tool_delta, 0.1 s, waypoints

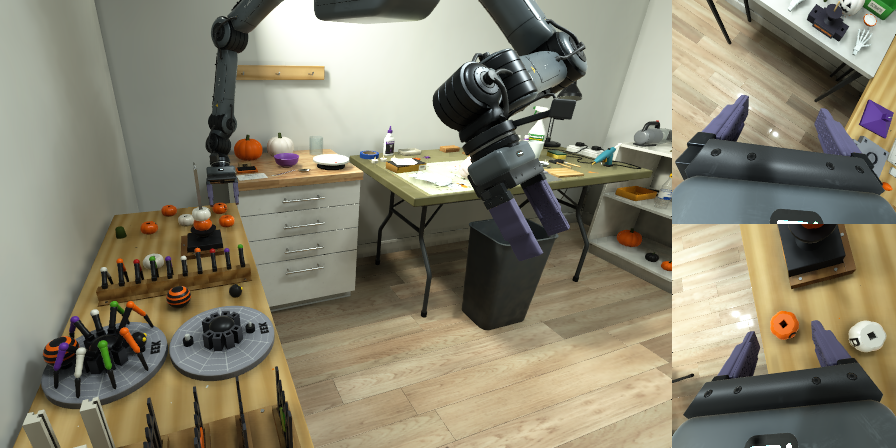R -378 479 1216, 16 83 -54, -96 0 -29, 74. L 271 210 436, 45 77 -46, -71 0 -70, 94. Base. Camera 1297, 1 42 91, 100 -2 0

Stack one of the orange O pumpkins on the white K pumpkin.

R497499500502500497500 L500500500 B500500500
